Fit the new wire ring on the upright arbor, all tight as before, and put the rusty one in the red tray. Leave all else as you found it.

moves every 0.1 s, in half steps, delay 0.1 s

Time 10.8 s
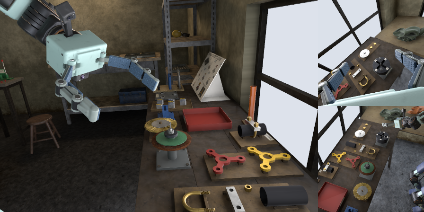C520 R485530337570551451440506421138e371438353

hold
B500502500
B502505500
B503511500
B505517500
B506522500
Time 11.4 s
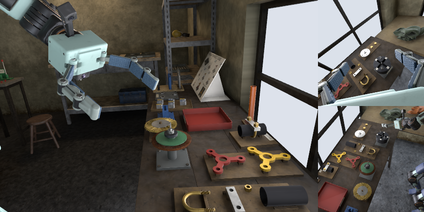C520 R485530340570552451440506420138e371438355

B508526500
B509530500
B510533499
B510535499
B510535500
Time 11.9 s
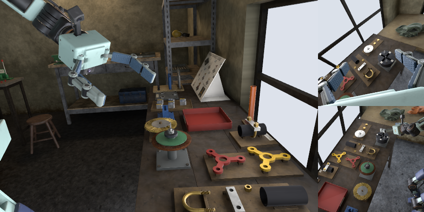C520 R483530356570551451440506421138e369438371

B510536500
B511536500
B511535500
B510532500
B508529499
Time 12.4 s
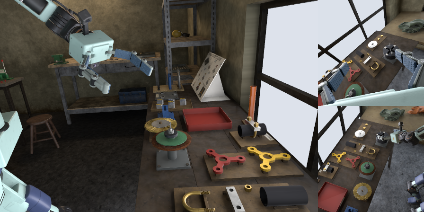C520 R481530374570551450440506421138e367438391

B507525499
B506521500
B505516500
B503511500
hold
